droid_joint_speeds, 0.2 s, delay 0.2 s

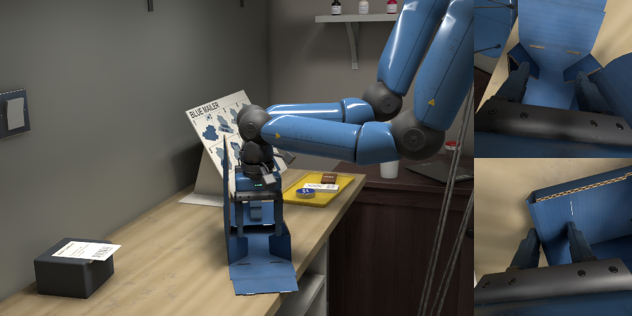R joints -10 15 76 8 -91 4, 515 -106 49, -1 14 -99, -12 98 14, 44. L joints -19 14 82 0 -96 -64, 496 71 71, 0 0 -100, 99 12 0, 71. Torso joints 816. Base. Camera 426 1293 541, 9 -97 -25, -100 -8 -3

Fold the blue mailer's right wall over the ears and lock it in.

[-0.38, -0.35, 0.17, -0.99, 0.93, 0.50, 0.62, 0.01, 0.02, -0.04, 0.00, 0.01, -0.01, 0.25, 0.000, 0.000, 0.000, 0.00]
